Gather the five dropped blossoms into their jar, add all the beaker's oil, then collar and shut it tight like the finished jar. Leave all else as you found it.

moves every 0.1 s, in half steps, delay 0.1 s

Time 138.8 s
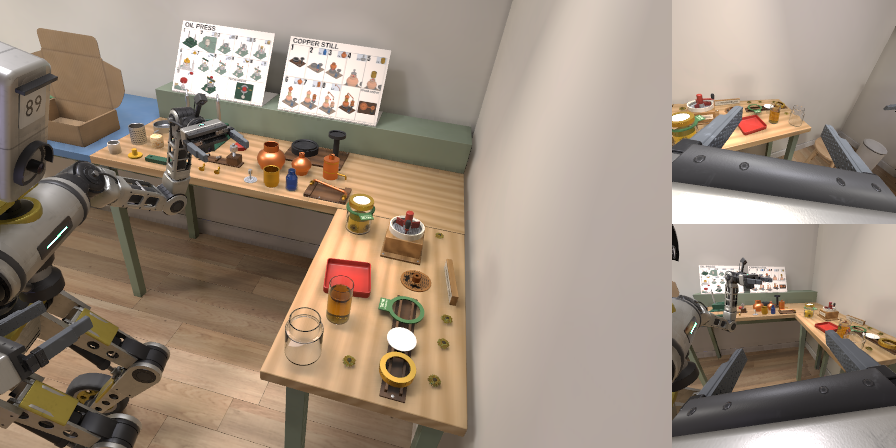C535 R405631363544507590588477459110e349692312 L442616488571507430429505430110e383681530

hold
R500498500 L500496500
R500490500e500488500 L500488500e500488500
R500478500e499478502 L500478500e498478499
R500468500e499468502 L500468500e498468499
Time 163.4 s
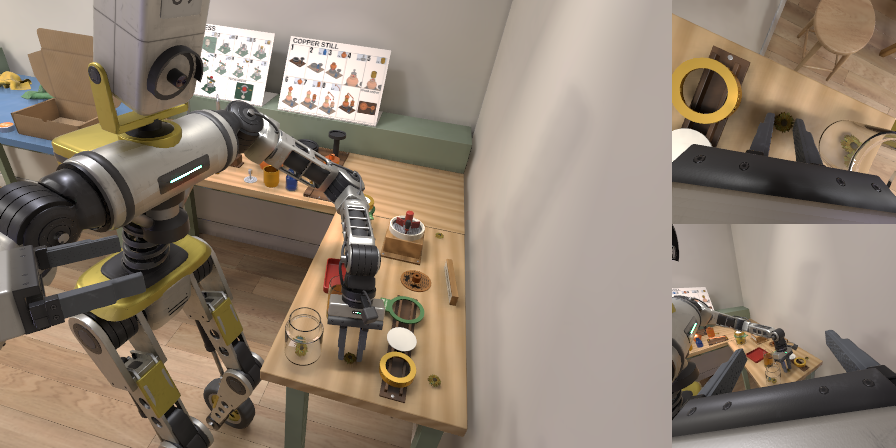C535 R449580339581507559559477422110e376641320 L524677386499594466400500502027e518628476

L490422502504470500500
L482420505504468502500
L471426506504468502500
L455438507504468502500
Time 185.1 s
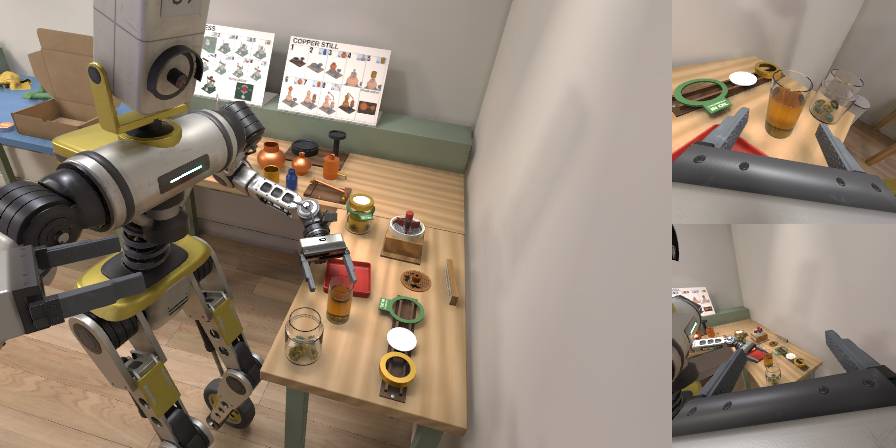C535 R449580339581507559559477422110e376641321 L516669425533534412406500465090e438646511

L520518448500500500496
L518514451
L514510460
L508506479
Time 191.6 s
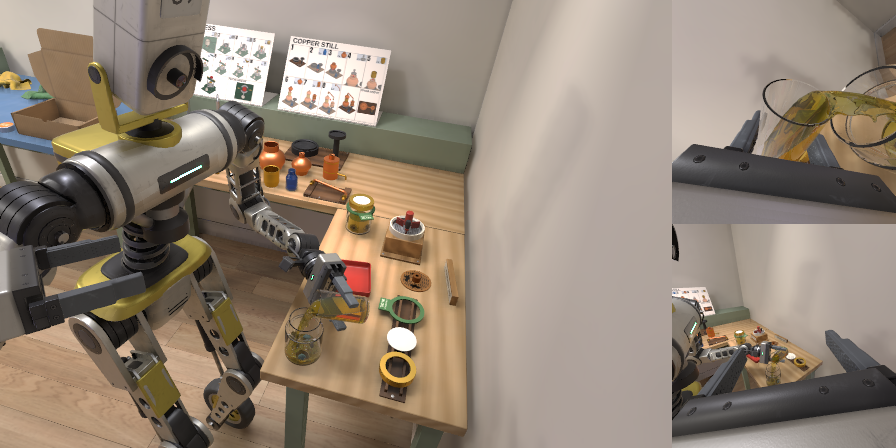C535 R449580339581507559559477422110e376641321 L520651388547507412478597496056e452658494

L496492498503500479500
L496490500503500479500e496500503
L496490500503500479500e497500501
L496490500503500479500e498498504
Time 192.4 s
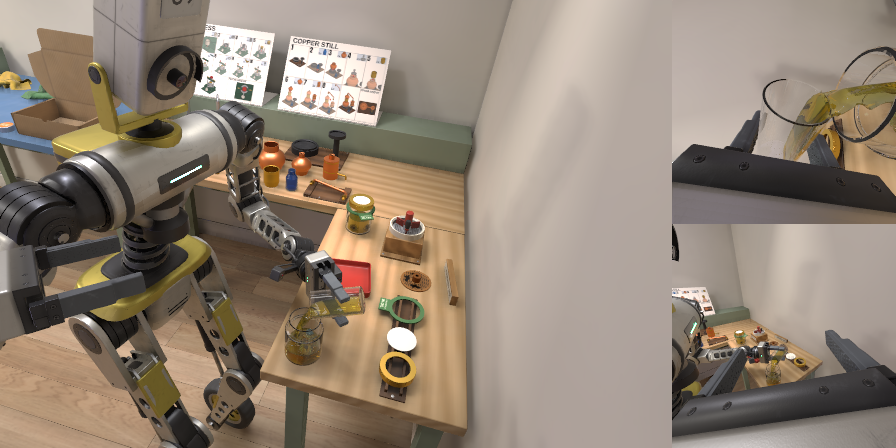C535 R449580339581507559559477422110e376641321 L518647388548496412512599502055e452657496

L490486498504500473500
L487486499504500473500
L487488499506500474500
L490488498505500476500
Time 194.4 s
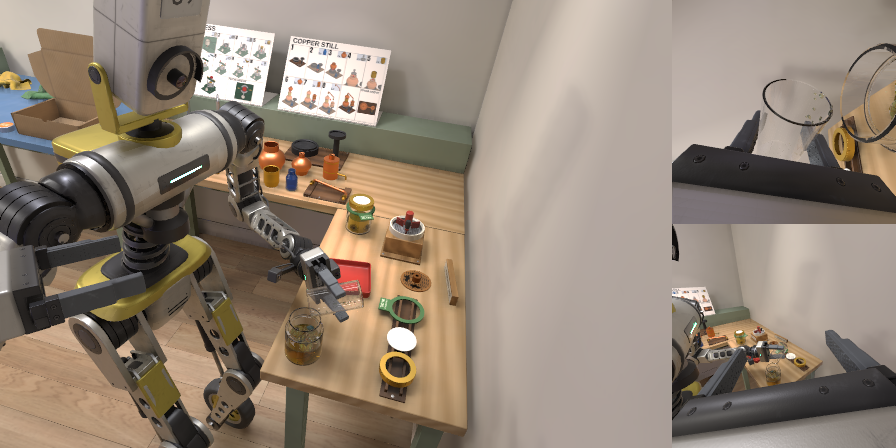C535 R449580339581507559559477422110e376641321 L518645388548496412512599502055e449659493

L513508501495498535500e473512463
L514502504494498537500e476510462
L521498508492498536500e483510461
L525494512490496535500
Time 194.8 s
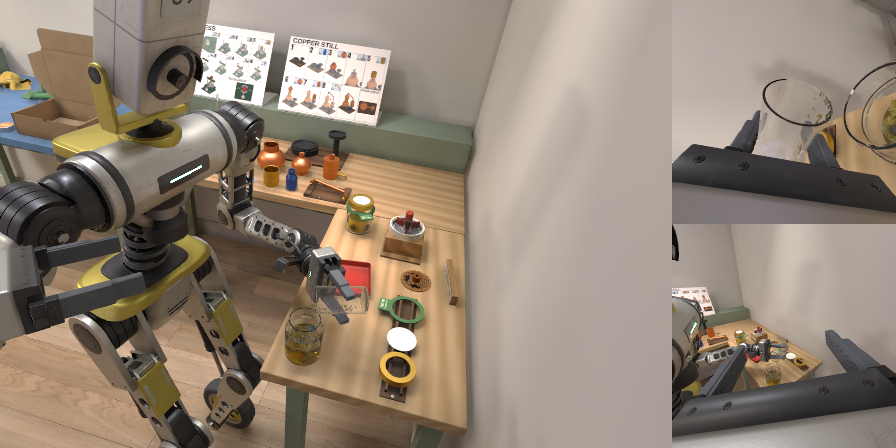C535 R449580339581507559559477422110e376641320 L521646388549505413484599497055e444661485

L523496517490496535500
L518504524491496533500
L511510527491496533500
L507516528492496536500
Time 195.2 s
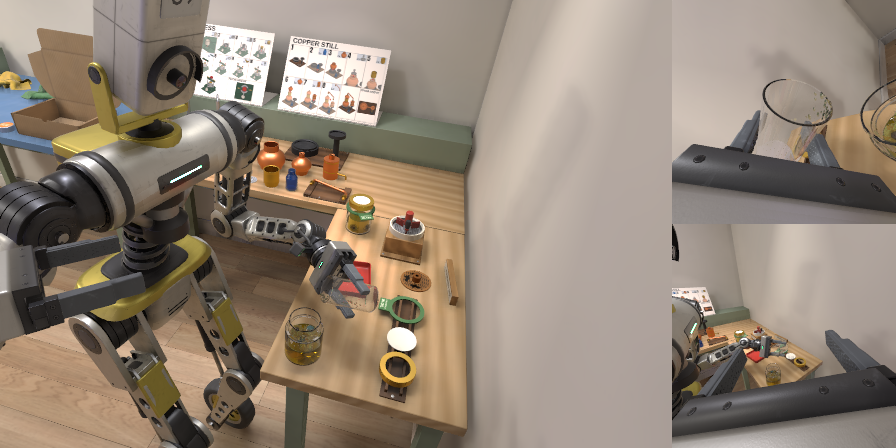C535 R449580339581507559559477422110e376641320 L525646393549511414459591489055e442662481

L501518527492494536500
L496518527491494533500
L494520526491496533500
L493522523490496535500
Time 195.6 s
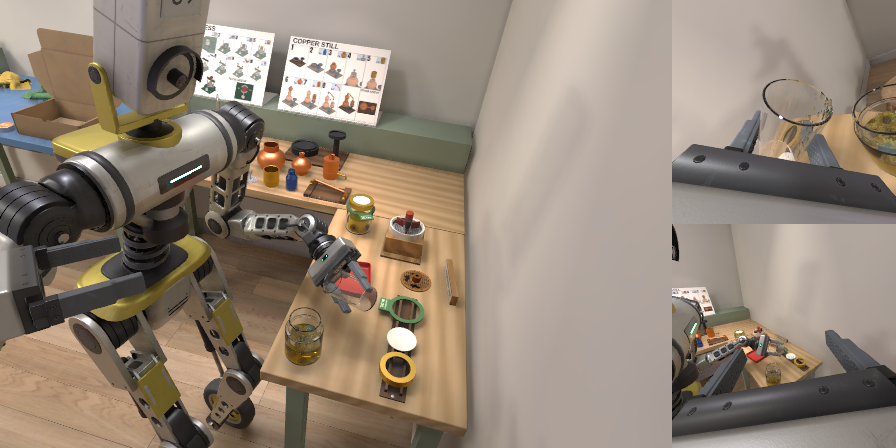C535 R449580339581507559559477422110e376641320 L525650399548519414437575481055e438661480

L493522523490496535500
L493522523490496535500
L492524523492496536500
L492526521493496534500
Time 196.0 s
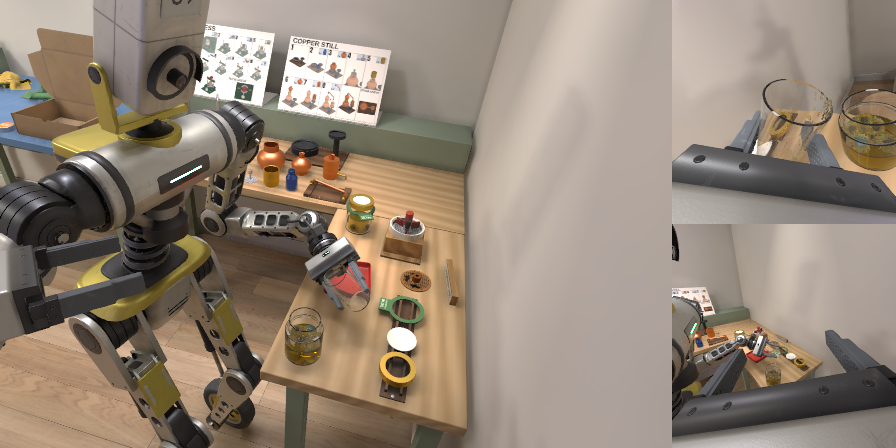C535 R449580339581507559559477422110e376641320 L524655404545525414420554474055e436660481

L492526521491496533500
L493526519490496535500
L494528517490496535500e494500493
L493528514492496536500
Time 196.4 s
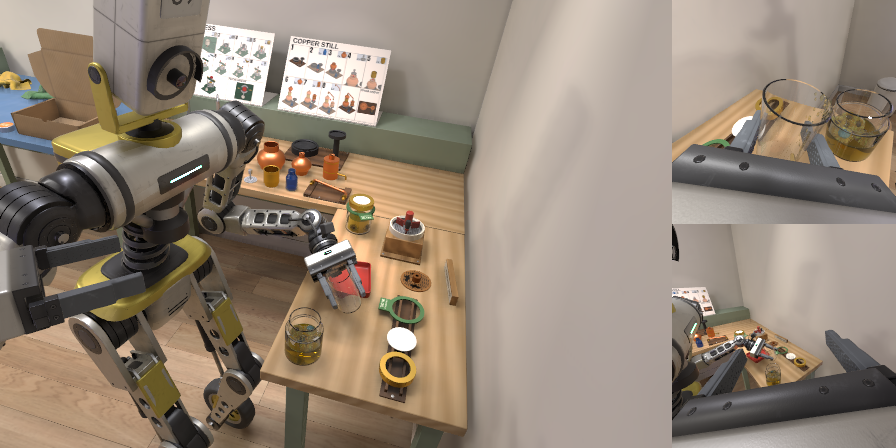C535 R449580339581507559559477422110e376642320 L522662409539531413409525468055e434660481

L494530513493496534500
L497532512492496532500
L496540509494498522500
L497544507498498510500
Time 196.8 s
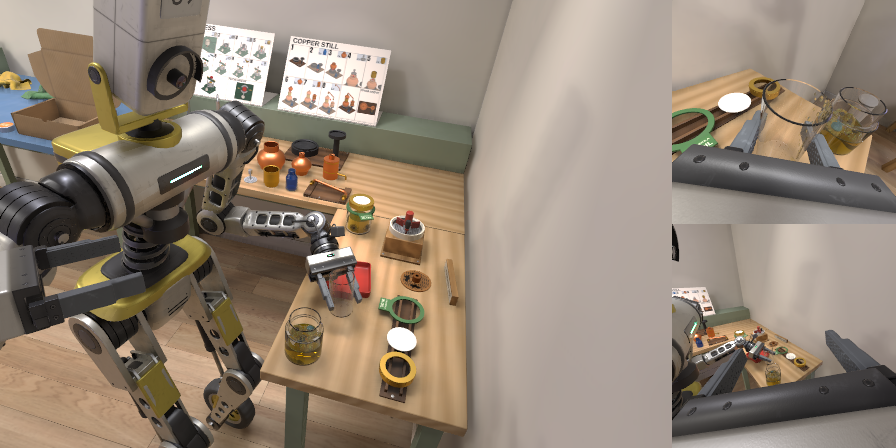C535 R449580339581507559559477422110e376641320 L521668411534534412406503465055e434660481

L497530505
L499510502
hold
hold
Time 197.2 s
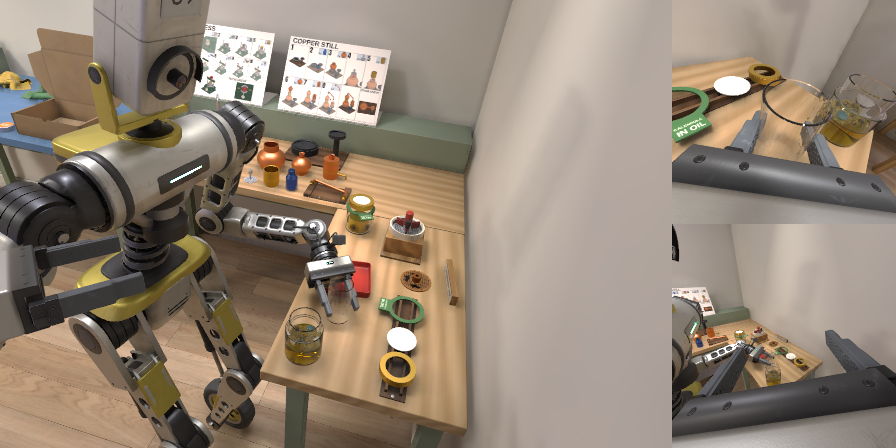C535 R449580339581507559559477422110e376641320 L521673412534534412407500464055e433659481

hold
hold
hold
hold
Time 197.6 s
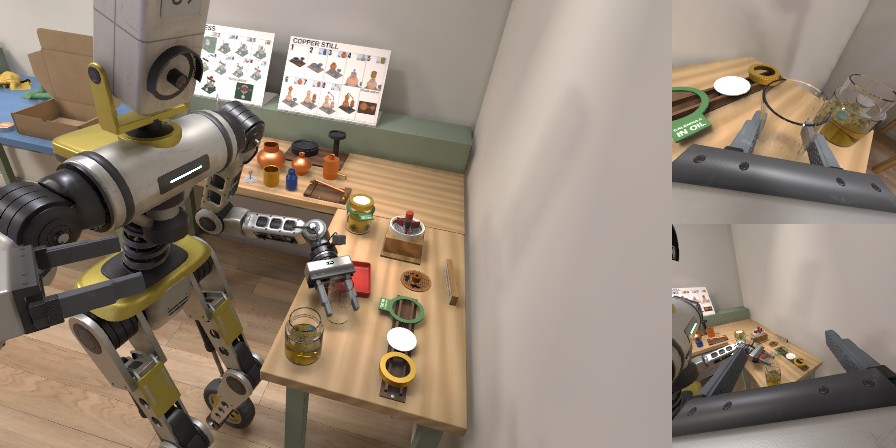C535 R449580339581507559559477422110e376641320 L521673412534534412407501464055e433659481

hold
hold
hold
hold
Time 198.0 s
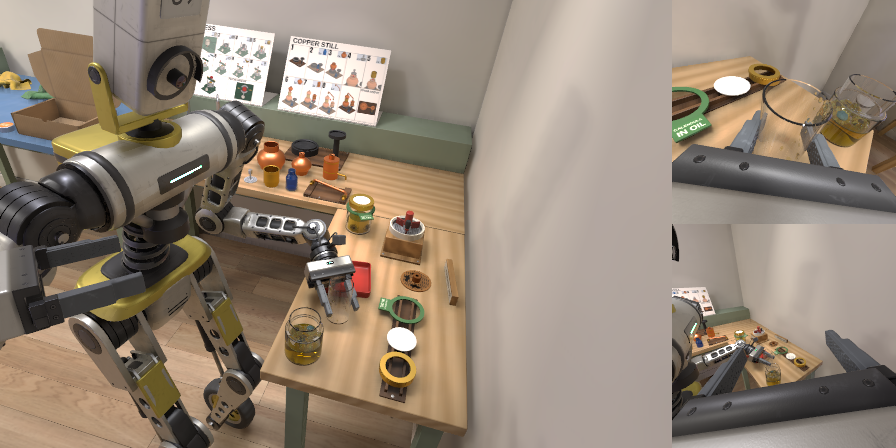C535 R449580339581507559559477422110e376642320 L521673412534534412407501464055e433659481

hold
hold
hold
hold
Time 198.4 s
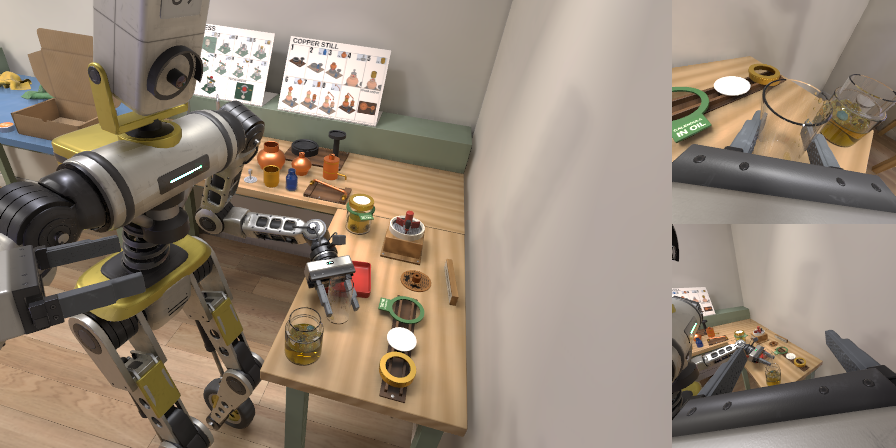C535 R449580339581507559559477422110e376642320 L521673412534534412407501464055e433659481

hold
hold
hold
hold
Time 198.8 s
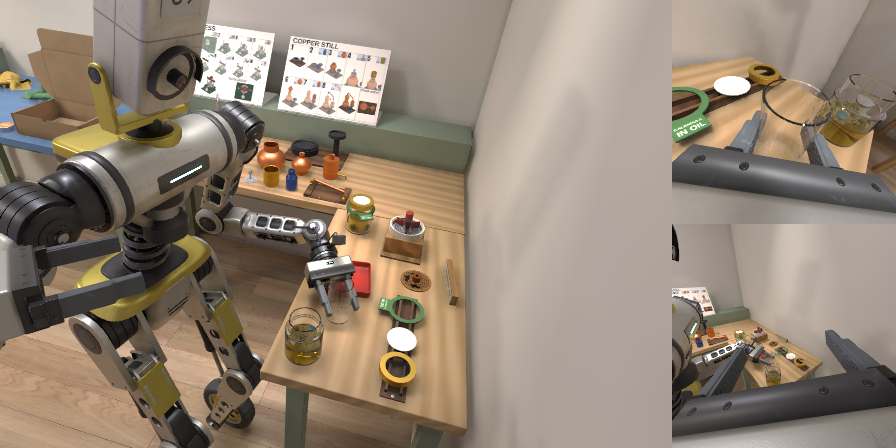C535 R449580339581507559559477422110e376642320 L521673412534534412407501464055e433659481

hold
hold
L500500500500500500537
hold
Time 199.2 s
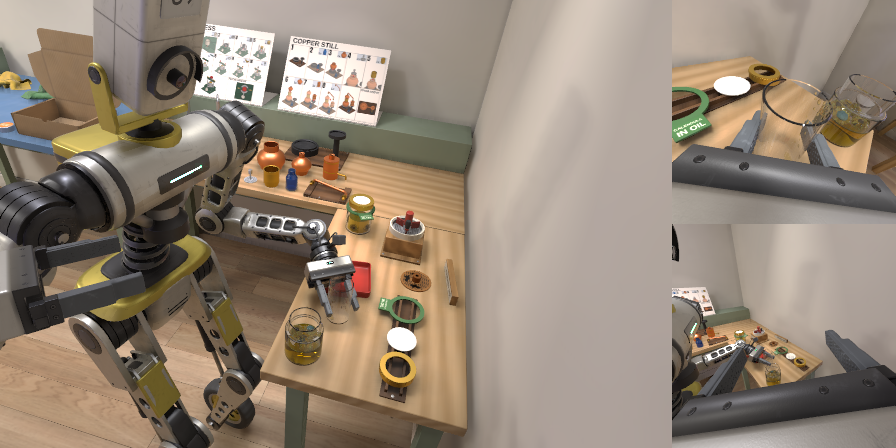C535 R449580339581507559559477422110e376642320 L521673412534534412407501464055e433659481

hold
hold
R509504491 L499486502
R527514471501500503500 L498458504
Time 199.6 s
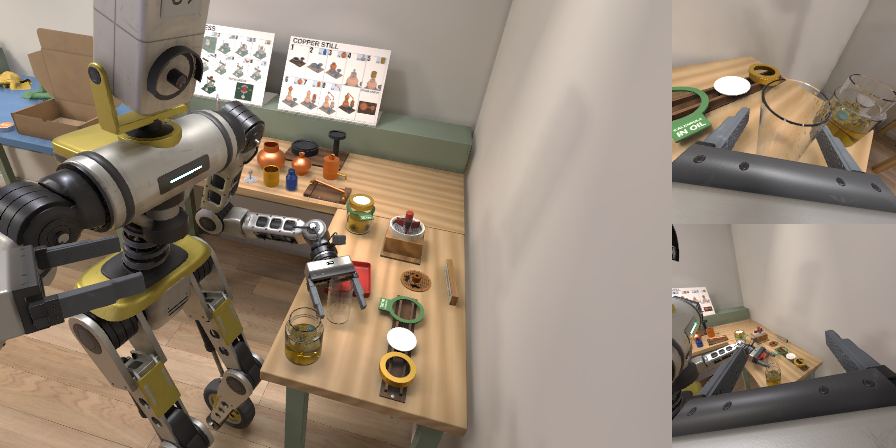C535 R449580339581507559559477422110e377641320 L521673412534534412407500464092e433659481

R547526451503502504500 L499430506e509502504
R563538441503502504500 L498408510e520504505
R570552444502502505500 L499404511505500504500e538508509
R571566461504502506500 L507414512515496509500e567512507
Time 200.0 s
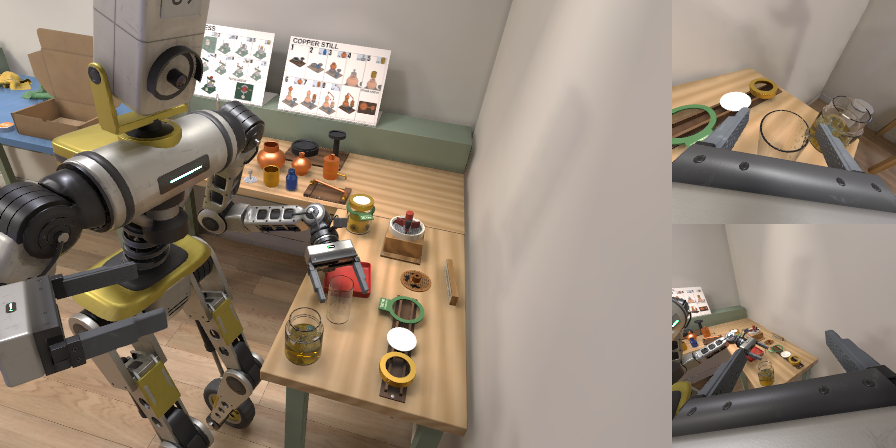C535 R463589327581509558559480422110e378640318 L520654414534536413407500464092e438660483

R566578487504504506500 L524438515523494513503
R551586517502504505500 L546470519528490515500
R536588546502504505500 L561498522532490517500
R521584563504504506500 L566520520532490517500
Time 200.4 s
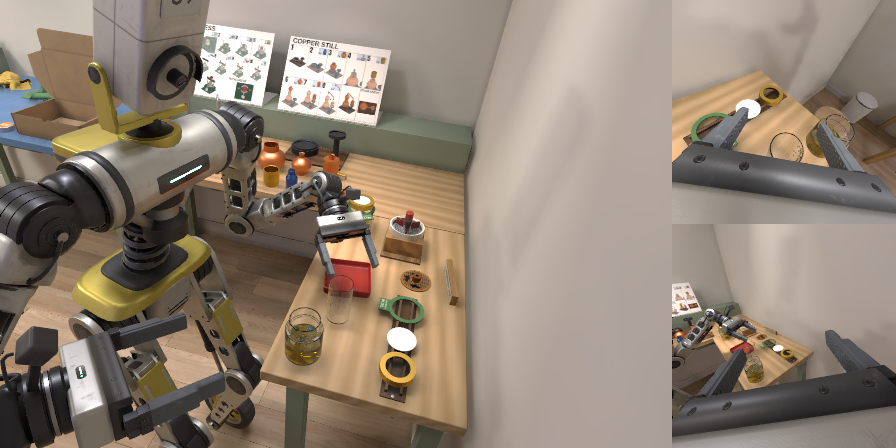C535 R474605328581510557558484420110e379646324 L527646418534554423409498459095e461662484

R513578570504502506500 L564532519530490516505
R510578573504502506500 L560540519530490516500
R509578575504502506500 L558544518532490517500
R511576576504502506500 L557544516532490517500e575468515
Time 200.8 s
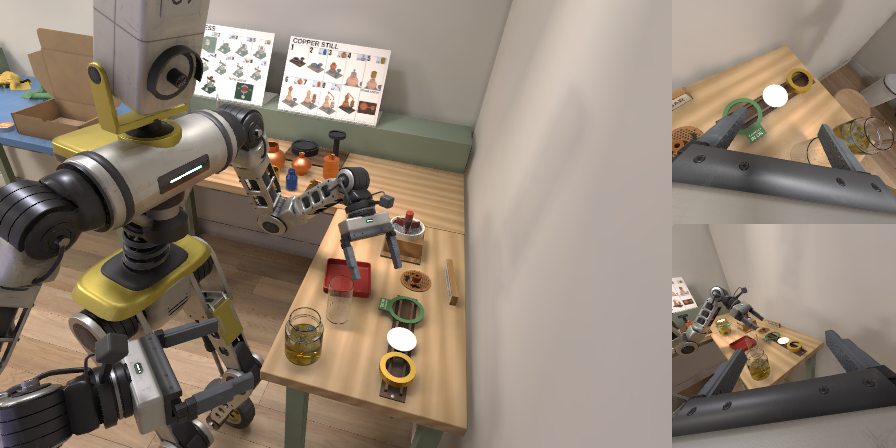C535 R477623344582512556557489419110e373652339 L541653422531575441413497451100e479658484

R512576574502502505500 L555546515532490517500e577456529
R509578575502502505500 L554550516532490517500e571454522
R509578575504500506500 L547550513529490514500e557464505
R510578573503500508500 L536548508522492510500e540474499
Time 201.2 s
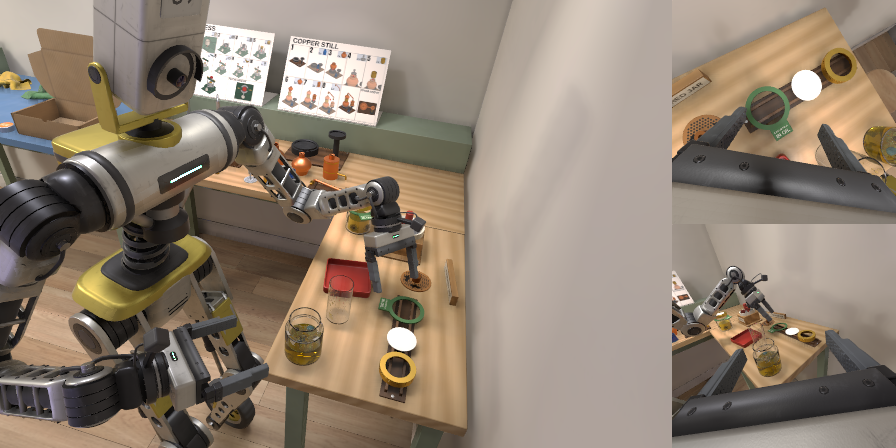C535 R479640361582514555556494417110e369654355 L553664426523590463417499444100e495648488

R513580572503502508500 L522540504514496507500e524482500
R515578571504502506500 L510520502507498503500
R517572563504502506500
R517556548
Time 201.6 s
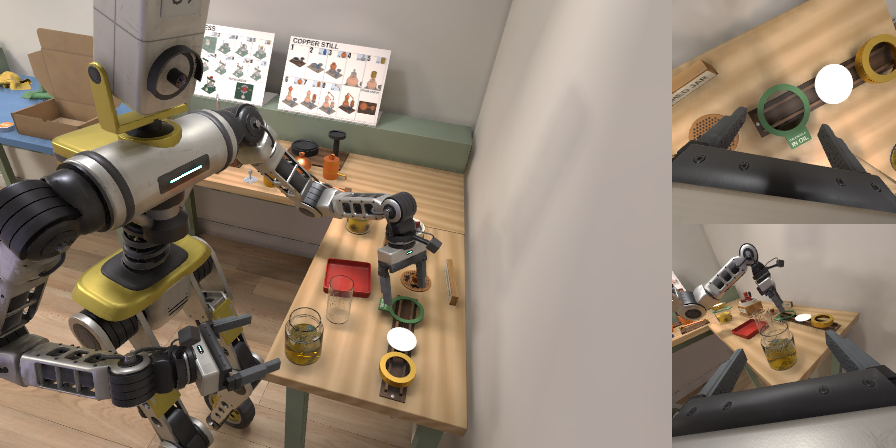C535 R482657377582516554555499417110e368655367 L558671427520594473419500441100e498646488

R514538531
R508520515
R505508504
hold
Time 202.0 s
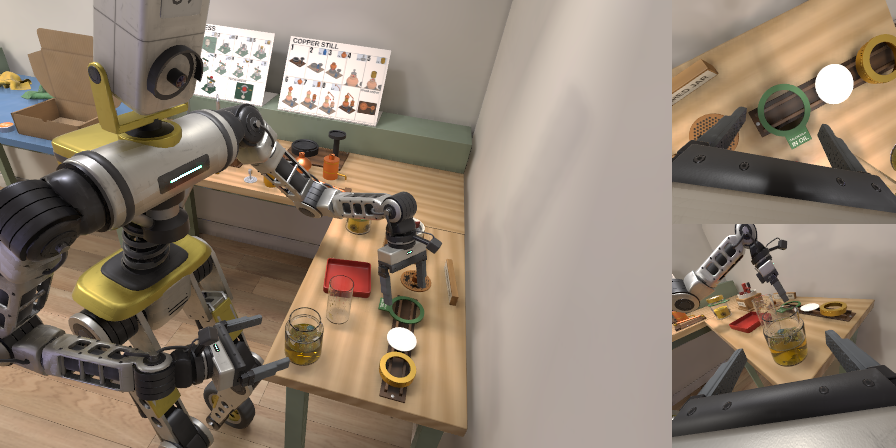C535 R485664383582517554555500416110e370656370 L558671426520594473419500441100e498646488

hold
hold
hold
Re495498478
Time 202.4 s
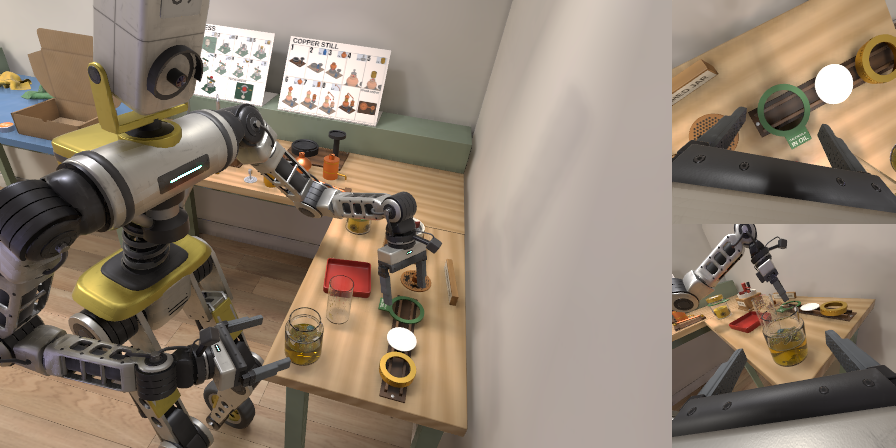C535 R485664383582517554555500416110e370656370 L558670426520594473419500441100e498646488

Re492496461
R500502500e493496459 L501502498
R510512507e505502480 L503518495
R522524515 L507536490
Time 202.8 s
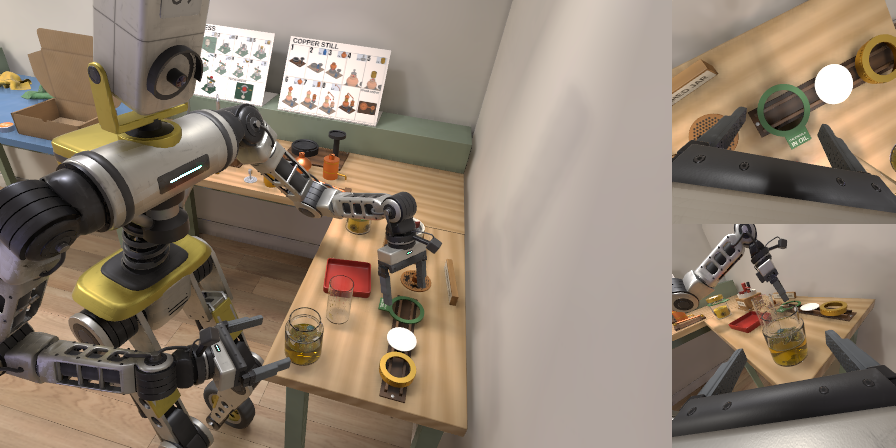C535 R486666383582517554555500417110e369656363 L558672426520594473419500441100e498646487

R534524522 L509546486
R542522528501500503500 L509542486
R547518531 L506526492
R549516532
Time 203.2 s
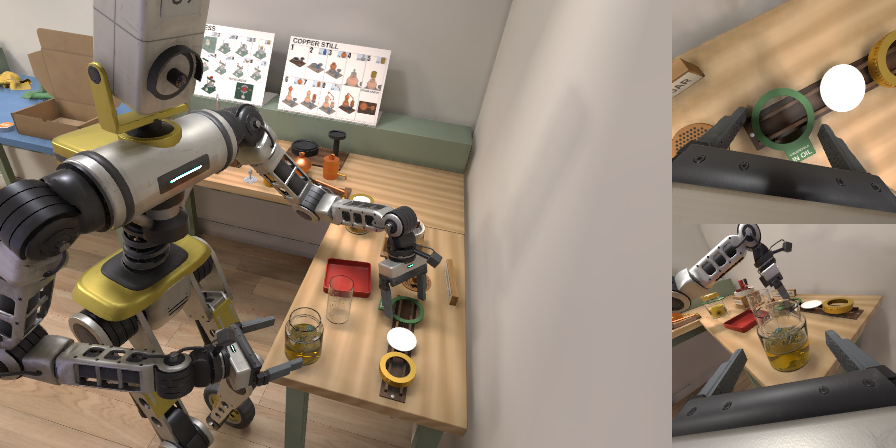C535 R494670388582517554555501416110e378660366 L559680423520594473419500441100e497648485

R544514529 L500500500
R535510525
R520506514e519506498
hold
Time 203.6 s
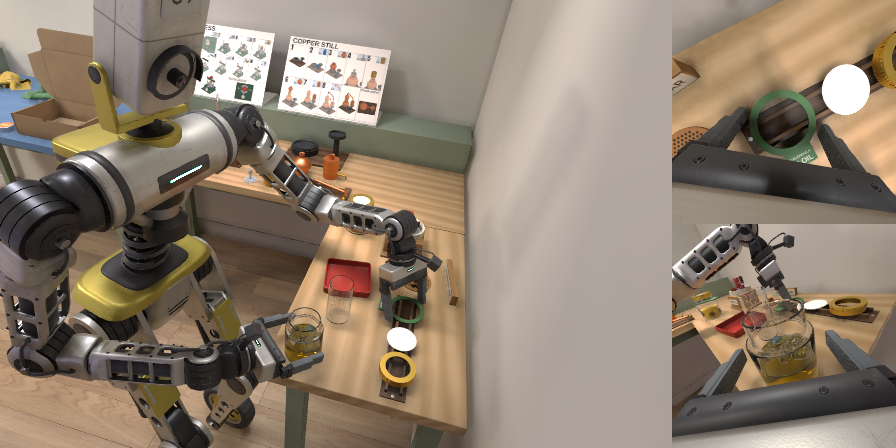C535 R502673394582517554555501417110e385662368 L559681423520594473419500441100e497648485

hold
hold
R500500500500500500497 L500500500499500502497
hold
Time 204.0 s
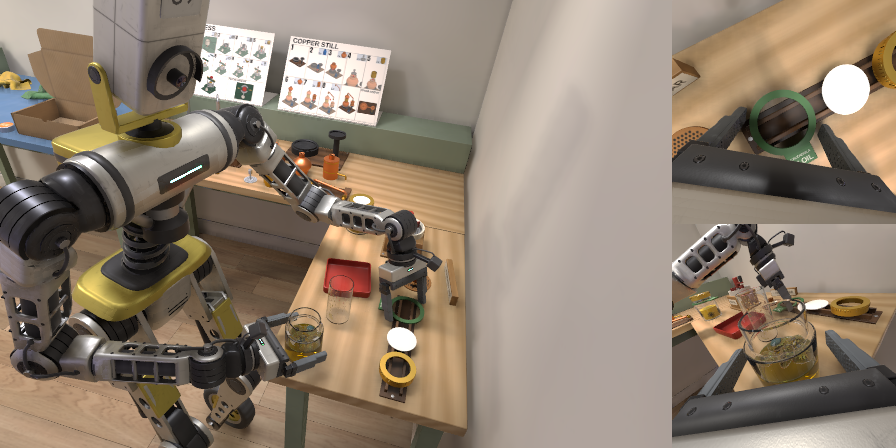C535 R503673394582518554555501417109e385662368 L559680423520594473419500441098e497648485

L500500500500500500497
R500500500500500500497
L500500500500500500497
R500500500500500500497
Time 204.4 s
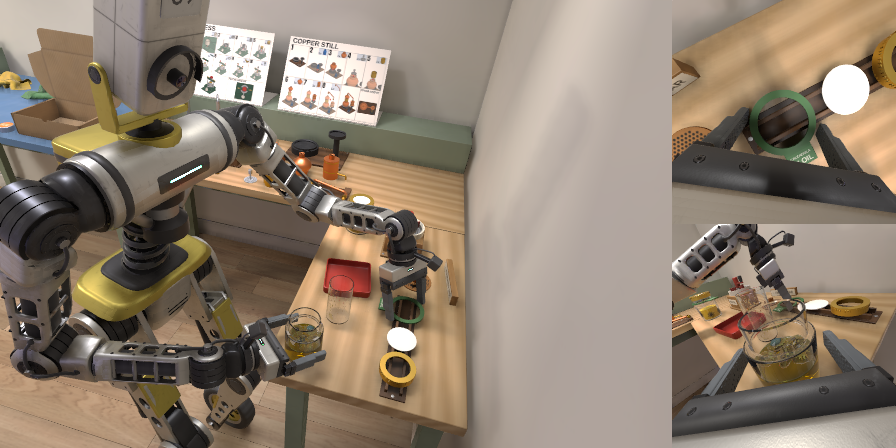C535 R503673394582518554555501417104e385662368 L559680423520594473419500441091e497648485

L500500500500500500497
R500500500500500500497
L500500500500500500497
R500500500500500500497
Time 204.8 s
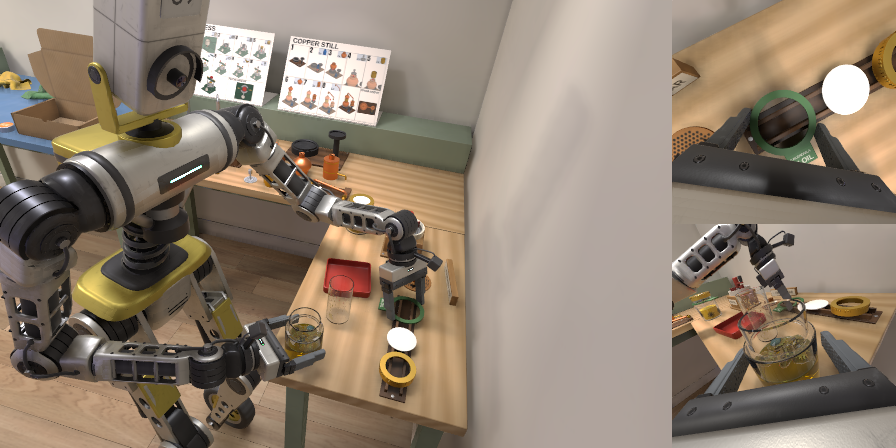C535 R503673394582518554555501417098e385662368 L559680423520594473419500441087e497648485

L500500500500500500497
R500500500500500500497
hold
R500500500500500500497
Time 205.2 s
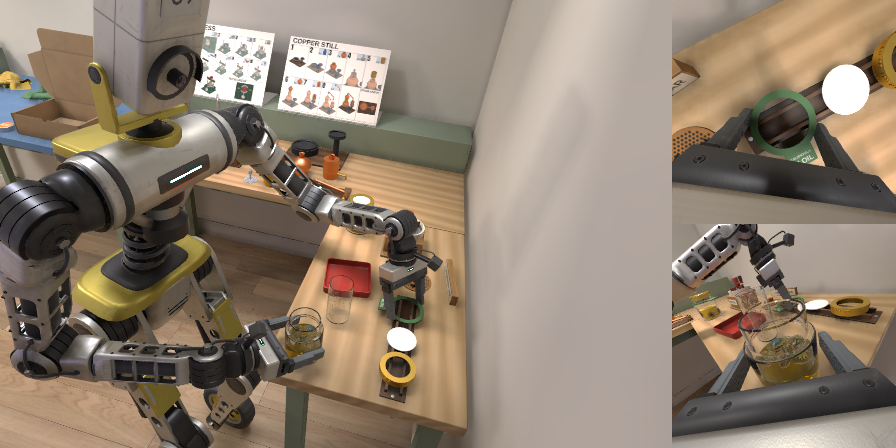C535 R503673394582518554555501417092e385662368 L559680423520594473419500441087e497648485

hold
R500500500500500500497
hold
R500500500500500500497
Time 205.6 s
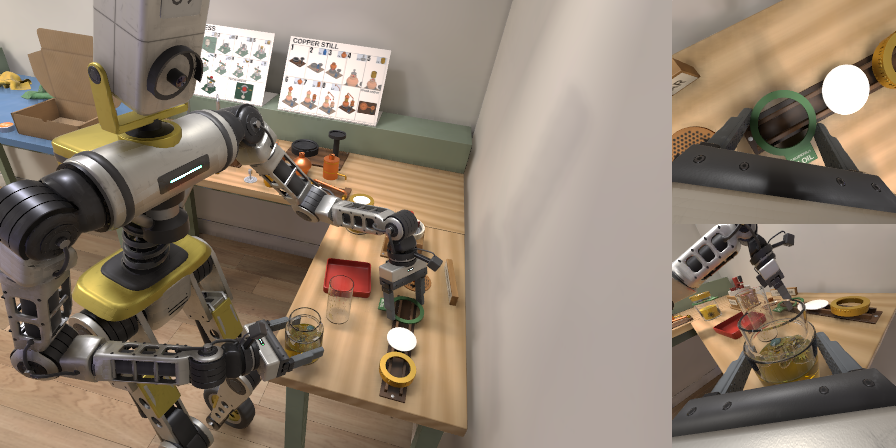C535 R503673394582518554555501417086e385662368 L559680423520594473419500441087e497648485

hold
R500500500500500500497
hold
R500500500500500500497
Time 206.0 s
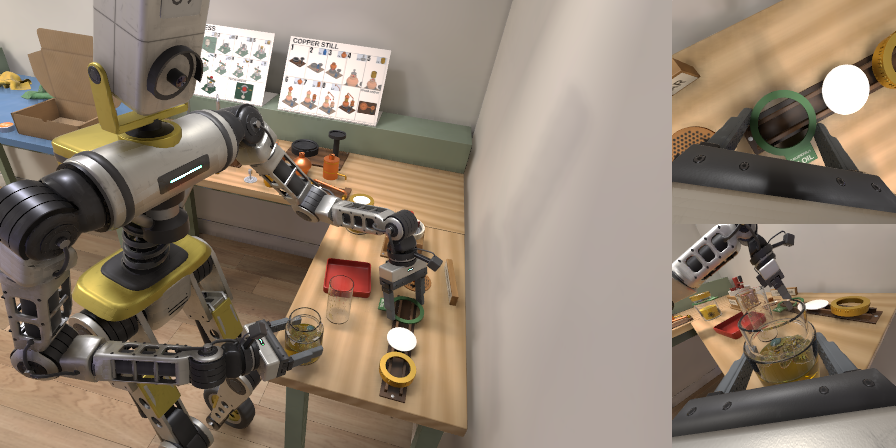C535 R503673394582518554555501417080e385662368 L559680423520594473419500441087e497648485

hold
hold
L500486500500502500500
L496458498500506500500
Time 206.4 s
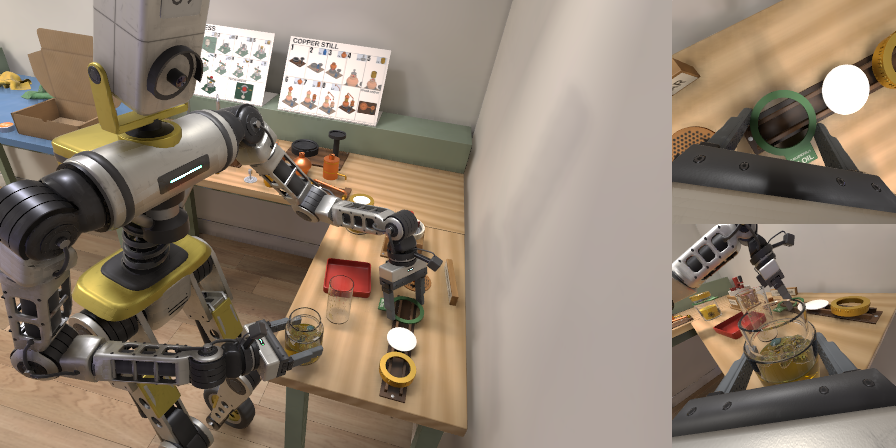C535 R503673394582518554555501417080e385662368 L559680423519594473419500442087e498647485

L489432495500512500500
L477414487500518500500
L459412479500524500500e533468509
L440424468500526500500e535460519
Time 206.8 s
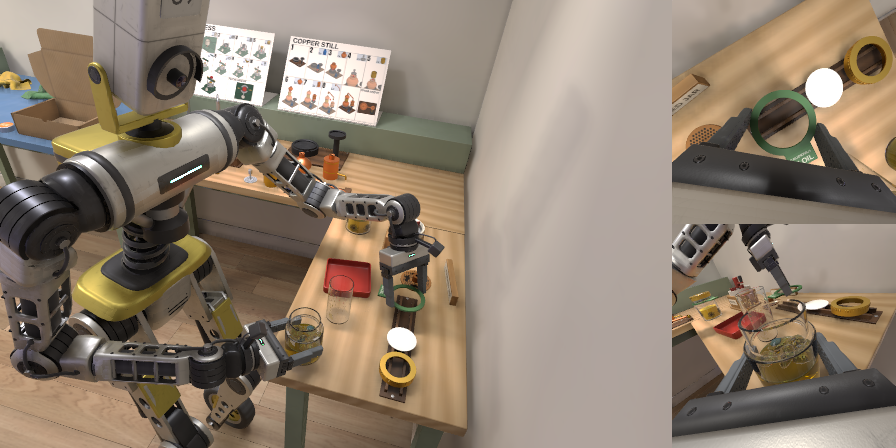C535 R503673394582518554555501417080e385662368 L555664421517594470413500451087e503642486

L426442461500526500500e531458519
L413462455499526502500e524468509
L406480451499526502500e517482497
L404494451499528502500e513490486
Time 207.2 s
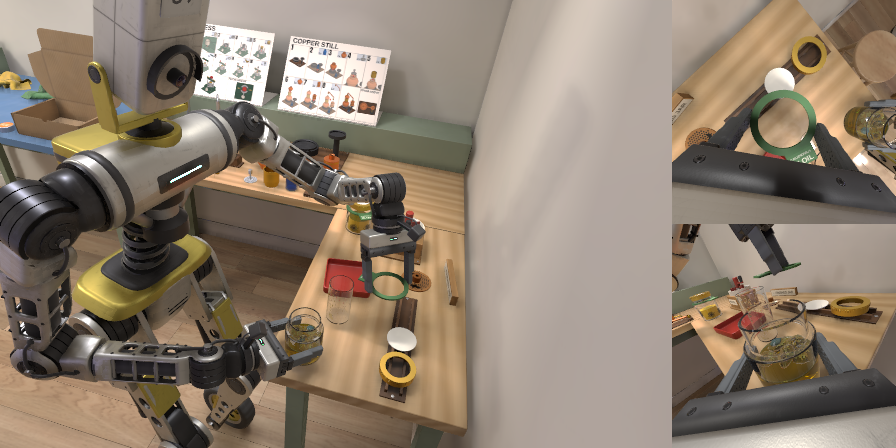C535 R503673394582518554555501417080e385662368 L536653411510594467404500471087e509635489

L405498449499528502500e514494480
L405500449500526500500e511502468
L404502451500526500500e513498462
L404504451499526502500e510502454
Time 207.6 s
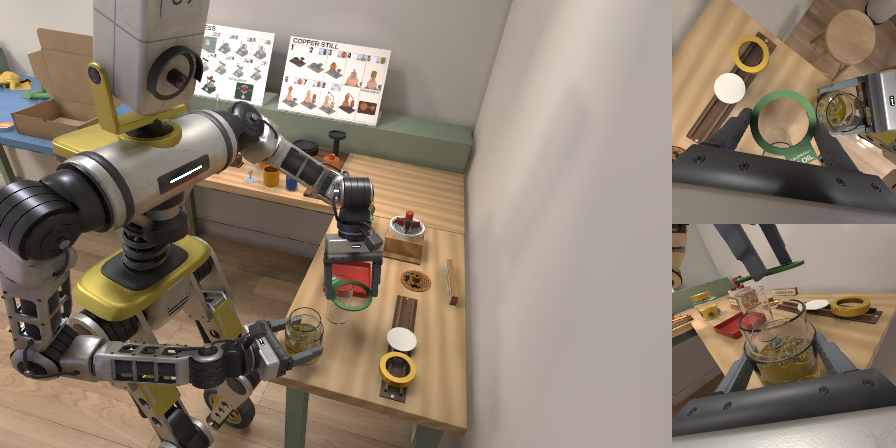C535 R503673394582518554555501417080e385662368 L517653401504594466401501489087e512635482

L415510456499524502500
L436516466499518502500
L461516480499512502500
L480510491500508500500
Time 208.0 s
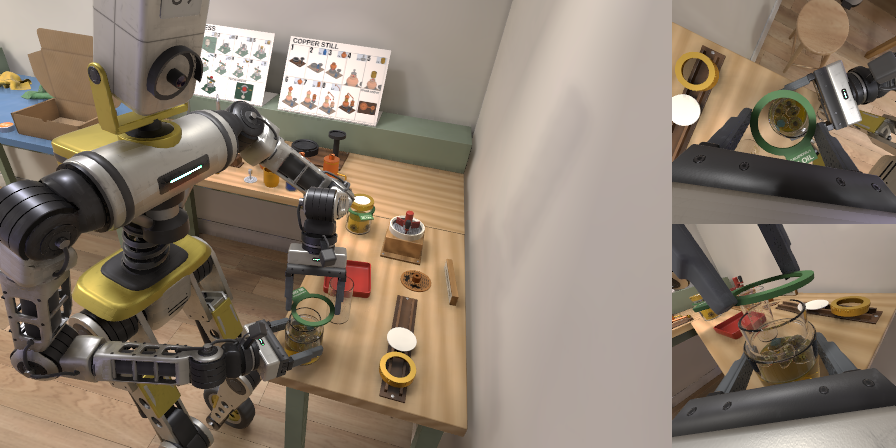C535 R503673394582518554555501417080e385662368 L500655392498594466400500506087e511637474

L493504497
hold
hold
L500506500
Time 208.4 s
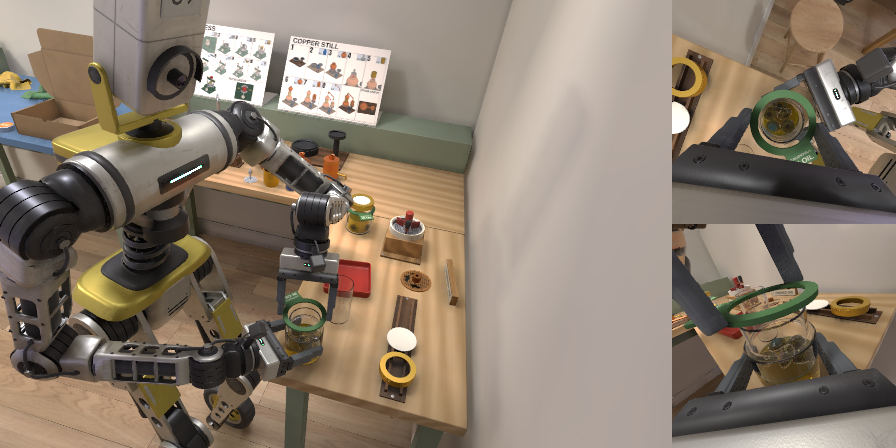C535 R503673394582518554555501417080e385662368 L499656392498594466400500507087e511638473

L503514499
L503524499
L500532500
L500534500
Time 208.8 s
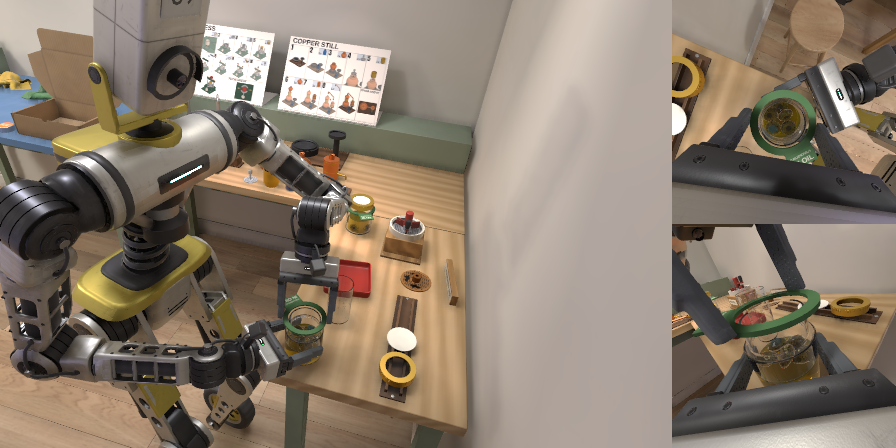C535 R503673394582518554555501417080e385662368 L499660392497594466400500508087e510639475

L500532500
L500520500
hold
hold
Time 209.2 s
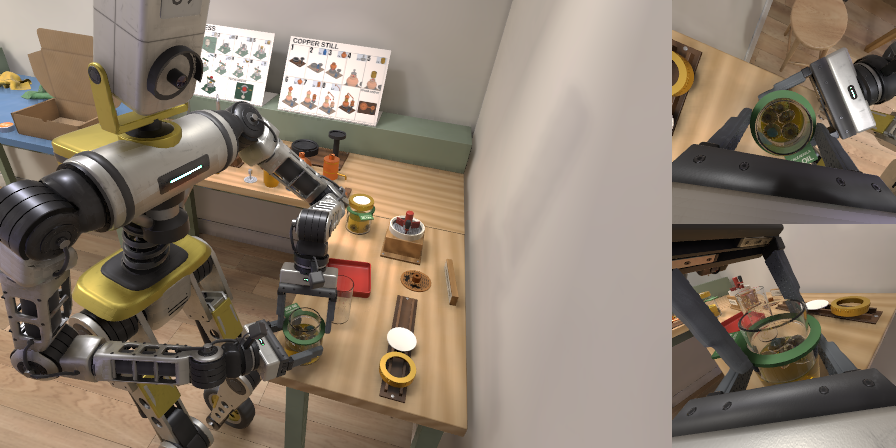C535 R503673394582518554555501417080e385662368 L499665392497594466400500508087e508640477

hold
L500498500500500500515
hold
L500500500
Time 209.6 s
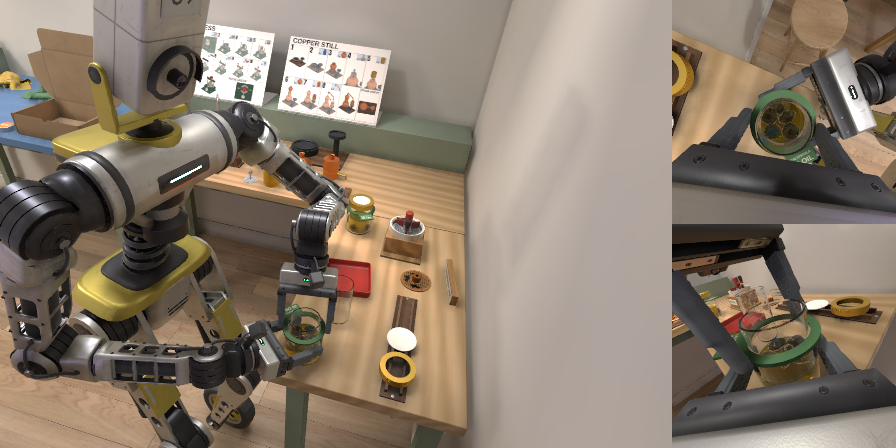C535 R503673394582518554555501417080e385662368 L499665392497594466400500507102e508640477

hold
L502486501500498500500
L506458501500494500500
L520436505500490500497
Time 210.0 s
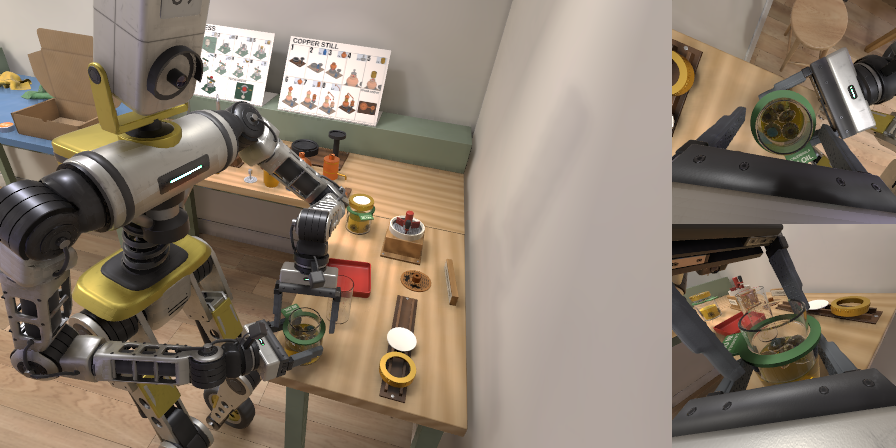C535 R503673394582518554555501417080e385662368 L500663392498594466400500506102e510639476

L541428511500484500500e533460496
L567444518500480500497e534450516
L587474521500480500500
L597504523499482502497
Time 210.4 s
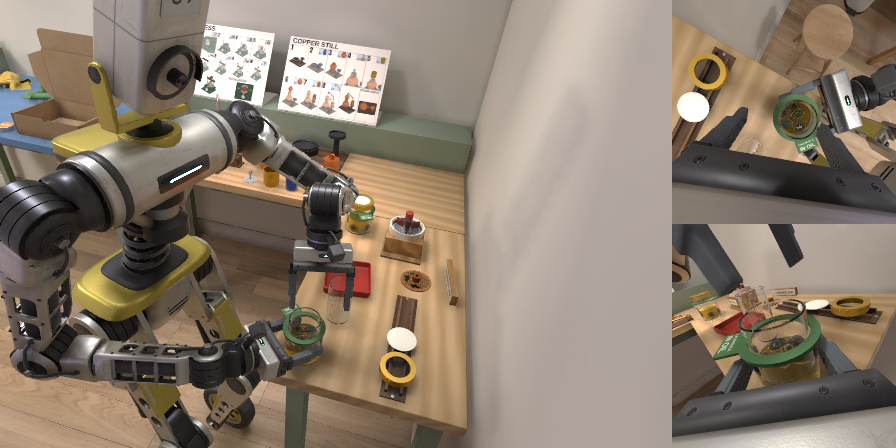C535 R503673394582518554555501417080e385662368 L514650395503594466400500492097e516630478

L596526525500482500500
L596538525500480500497
L595542524500480500500
L591546523500480500497
